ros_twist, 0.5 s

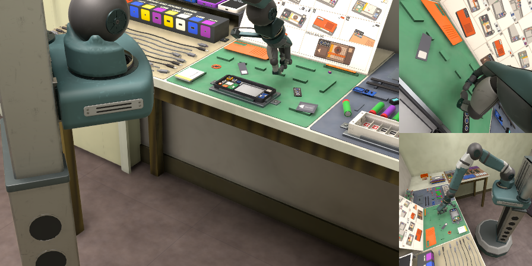R 584 273 30, 9 -16 -98, 75 66 -4, 0, tips 17 36 106, 19 55 108, 7 44 65. Base. Camera -100 -1131 767, 26 82 -51, 95 -30 0

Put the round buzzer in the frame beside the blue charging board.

twist: {linear: {x: -0.164, y: -0.136, z: -0.004}, angular: {x: -0.23, y: 0.26, z: 0.07}}
gripper: {position: 0.000}
thumb: {thumb_x: 0.000, thumb_y: 0.000, thumb_z: 0.000}
index: {index_x: 0.000, index_y: 0.000, index_z: 0.000}
middle: {middle_x: 0.000, middle_y: 0.000, middle_z: 0.000}
cmd_vel: {linear: {x: 0.000, y: 0.000}, angular: {z: 0.000}}
